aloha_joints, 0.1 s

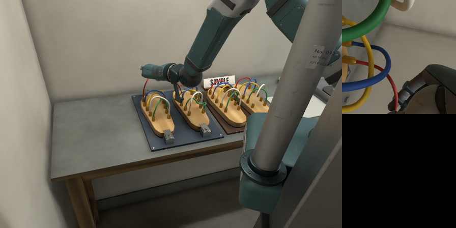R joints -60 49 109 -52 -61, 406 566 117, 80 34 -50, -27 94 20, 0, tips 16 38 124, 21 54 125, 4 50 122. Torso joints 683. Base. Camera -436 279 612, 77 18 -61, 27 -96 6
[-1.055, 0.863, 1.904, -0.913, -1.072, 0.00, 0.016, 0.038, 0.124, 0.021, 0.054, 0.125, 0.004, 0.050, 0.122, 0.683, 0.000, 0.000, 0.000]

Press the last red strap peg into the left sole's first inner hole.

[-1.050, 0.816, 1.930, -0.829, -0.911, 0.00, 0.016, 0.041, 0.124, 0.021, 0.050, 0.123, 0.004, 0.050, 0.122, 0.683, 0.000, 0.000, 0.000]
